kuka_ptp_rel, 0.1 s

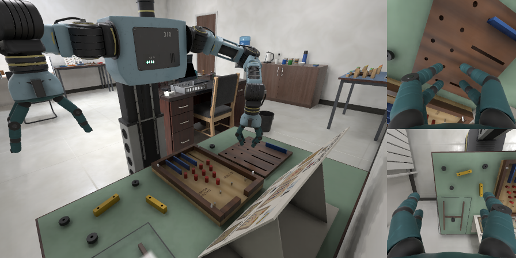R joints 83 111 -77 134 96 -92 -67, 289 -409 1079, 0 0 -100, 0 100 0, 112, tips 19 -66 131, 19 66 131, -19 66 131, -19 -66 131. L joints 59 59 -90 110 66 -72 -98, 395 236 856, -1 0 -100, 90 45 -1, 29, tips 18 23 131, 19 -23 131, -19 -23 131, -19 23 131. Torso joints 780. Base. Camera 786 -434 1256, -68 61 -41, 67 74 -2

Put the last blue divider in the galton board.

L: PTP_REL {A1 -0.19, A2 0.56, A3 1.28, A4 -3.68, A5 1.75, A6 0.52, A7 5.36}
L: GRIP(29.8)
